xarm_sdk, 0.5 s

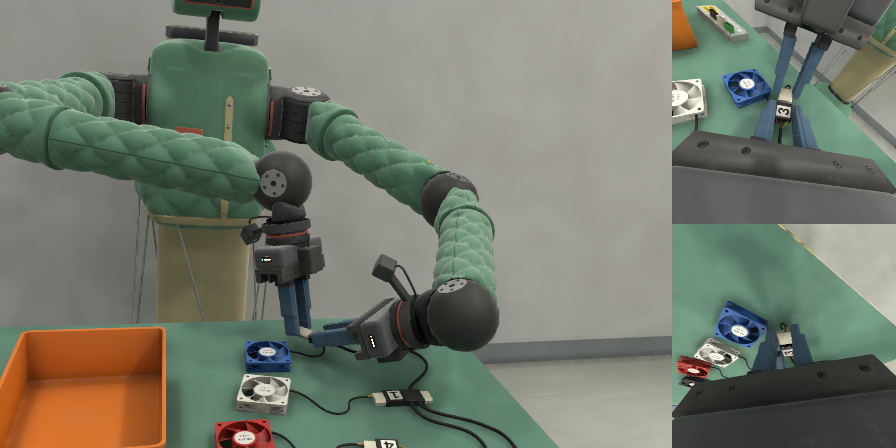R 882 146 34, 22 17 -96, -75 65 -6, 20. L 916 183 35, -59 -68 -44, -76 65 1, 23. Camera 1680 14 442, -93 20 -30, 18 98 10
right.set_servo_cartesian([882.2, 146.4, 34.3, -176.3, 15.9, -129.9])
right.set_gripper_position(155)
left.set_servo_cartesian([916.0, 183.5, 35.1, 179.2, -63.7, -129.8])
left.set_gripper_position(177)

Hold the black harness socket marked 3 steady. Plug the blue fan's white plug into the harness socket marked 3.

right.set_servo_cartesian([885.8, 149.6, 34.0, -176.6, 16.1, -129.6])
right.set_gripper_position(3)
left.set_servo_cartesian([916.1, 183.5, 35.0, 179.2, -63.8, -129.8])
left.set_gripper_position(2)
